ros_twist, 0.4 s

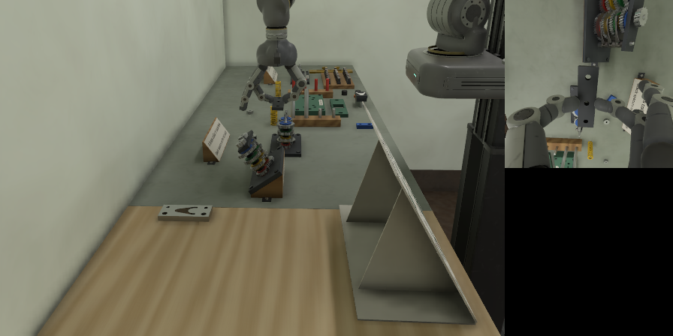R 525 0 193, 0 0 -100, 100 5 0, 23, tips 0 -27 160, 30 95 176, 0 19 161, -30 97 176. Base. Camera 411 1360 552, 13 -91 -38, -99 -13 -3

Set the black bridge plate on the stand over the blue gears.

twist: {linear: {x: -0.023, y: -0.232, z: -0.045}, angular: {x: 0.00, y: 0.00, z: 0.00}}
gripper: {position: 0.008}
thumb: {thumb_x: 0.000, thumb_y: 0.000, thumb_z: 0.000}
index: {index_x: 0.000, index_y: 0.000, index_z: 0.000}
middle: {middle_x: 0.000, middle_y: 0.000, middle_z: 0.000}
ring: {ring_x: 0.000, ring_y: 0.000, ring_z: 0.000}
cmd_vel: {linear: {x: 0.000, y: 0.000}, angular: {z: 0.000}}
